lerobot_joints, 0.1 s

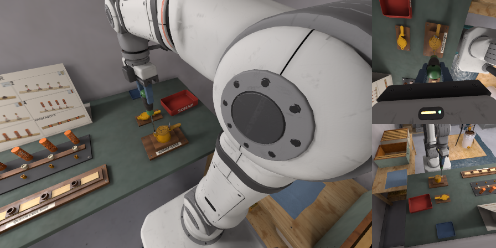R joints -5 -10 107 0 83 -98, 399 27 270, 0 0 -100, -98 -22 0, 31. Torso joints 390. Camera -7 107 562, 59 -33 -73, -49 -87 0
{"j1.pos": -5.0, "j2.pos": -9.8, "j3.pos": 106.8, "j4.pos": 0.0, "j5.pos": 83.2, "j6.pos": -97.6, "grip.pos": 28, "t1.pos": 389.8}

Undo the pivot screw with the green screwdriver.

{"j1.pos": -4.9, "j2.pos": -10.1, "j3.pos": 107.0, "j4.pos": 0.1, "j5.pos": 83.1, "j6.pos": -66.7, "grip.pos": 0, "t1.pos": 389.8}
